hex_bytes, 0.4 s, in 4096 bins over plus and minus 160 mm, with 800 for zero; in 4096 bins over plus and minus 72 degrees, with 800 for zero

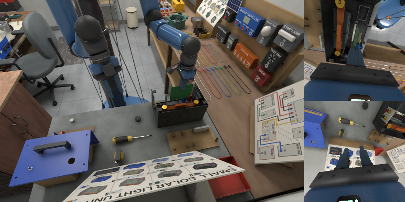R -144 409 393, 23 93 -30, 79 0 61, 33. L 152 538 549, 0 100 1, -22 -1 98, 2. Base. Camera 726, -1 76 64, 100 1 0

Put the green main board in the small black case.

800800800800800800A688187F8905800800800FFF800800800
